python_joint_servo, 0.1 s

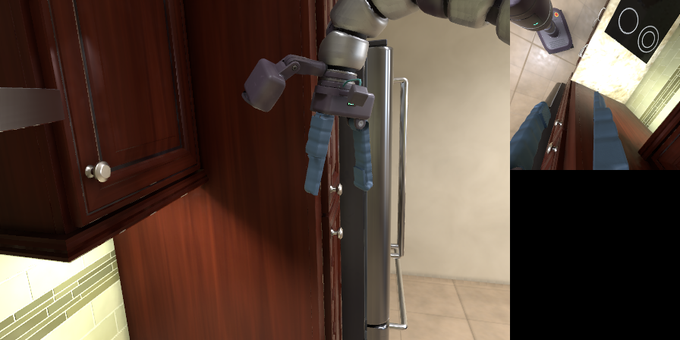R joints -11 4 -3 13 15 35 24, 464 192 1499, 12 19 -97, 9 97 20, 98. Torso joints 387. Camera -67 565 1684, 88 -42 -22, -44 -89 -7
arm.servo_j([-0.195, 0.074, -0.049, 0.235, 0.265, 0.603, 0.416])
arm.gripper.move(0.098)
torso.move(0.387)

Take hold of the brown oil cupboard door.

arm.servo_j([-0.252, 0.033, -0.053, 0.278, 0.346, 0.543, 0.529])
arm.gripper.move(0.092)
